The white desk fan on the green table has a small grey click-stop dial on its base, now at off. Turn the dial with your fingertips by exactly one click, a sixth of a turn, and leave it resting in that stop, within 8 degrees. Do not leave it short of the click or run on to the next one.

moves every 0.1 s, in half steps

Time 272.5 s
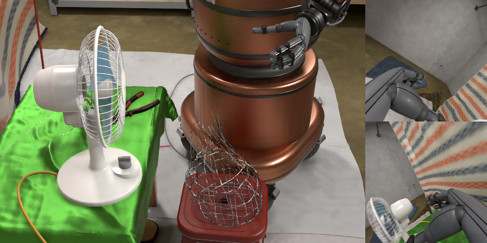C536 R430641591551523417416491446081t513490603i518589604m503590605r489590602e452579685 L542633497403510476475492596081t513510603i518411604m503411605r489410602e596558521

R500502500 L500502500
Lm500501500
Li498500500m500516499r500509501
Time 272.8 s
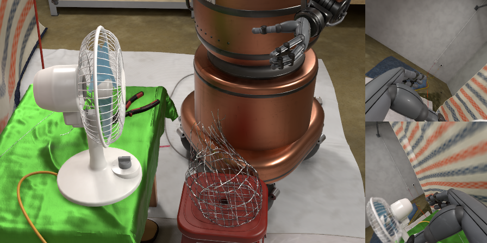C536 R430641591551523417416491446081t513490603i518589604m503590605r489590602e452579685 L542633497403510476475492596081t513510603i518411604m503412605r489410602e596558521

Li496500500m500537488r500536496
Li496500500m501546468r502553473
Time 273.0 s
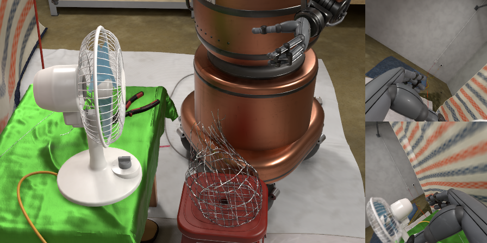C536 R430641591551523417416491446081t513490603i518589604m503590605r489590602e452579685 L542633497403510476475492596073t513510603i515411604m503439599r489436601e596558521

Li497500500m502534463r502543457
Lr502519463
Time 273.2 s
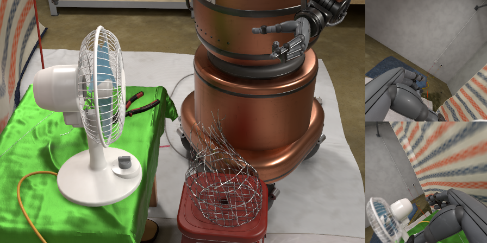C536 R430641591551523417416491446081t513490603i518589604m503590605r489590602e452579685 L542633497403510476475492596061t513510603i513411604m505462571r491466569e596558521

hold
Lm500501494r500501494
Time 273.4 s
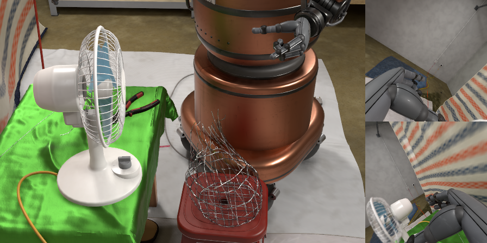C536 R430641591551523417416491446081t513490603i518589604m503590605r489590602e452579685 L542633497403510476475492596061t513511603i513411604m505463567r491467560e596558521

Lt500499500i500501500m500500496r500500496
L496508502499502497500t500488501i500511501
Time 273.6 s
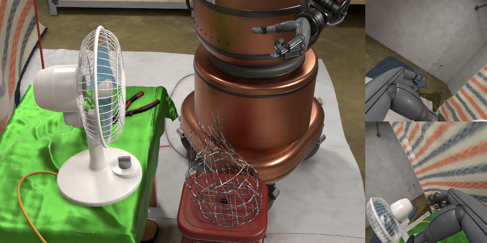C536 R430641591551523417416491446081t513490603i518589604m503590605r489590602e452579685 L542633497403510476475492596059t513509604i513413604m505463563r491467557e596558521

L488516504497504493500t500485501i500515501r500499498
L477528507494506487500t500486501i500513501
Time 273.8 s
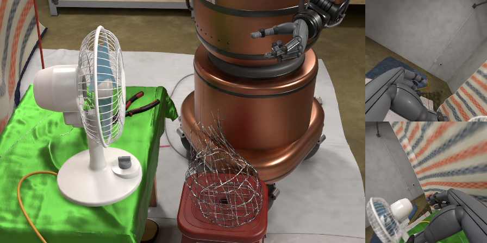C536 R430641591551523417416491446081t513490603i518589604m503590605r489590602e452579685 L541635498403512477476493597045t513501604i513422605m505463563r491467556e596559520

L467540510491510480500t500488501i500512501m500500499r500500499
L460552515490512475500t500496500i500503500
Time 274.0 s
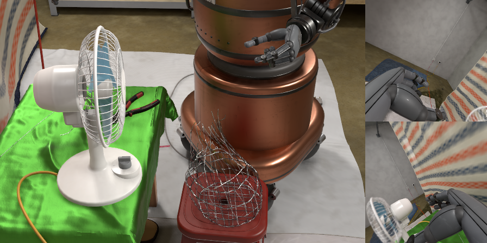C536 R430641591551523417416491446081t513490603i518589604m503590605r489590602e452579685 L536640499404520481480499598032t513492605i513430606m505463562r491466555e593562519

L455560519490514472500t501486499i501513499m500500499r500500499
L451562521489514469500t500502499i500498499m500500501r501500500
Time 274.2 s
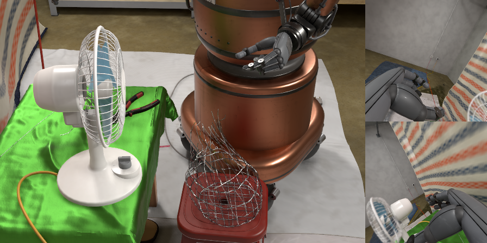C536 R430641591551523417416491446081t513490603i518589604m503590605r489590602e452579685 L531647502406530485486505599024t513486605i513436605m505463562r491466555e589566517

L451562521489514469500m500500501
L451562521489516469500i499493500r500500501
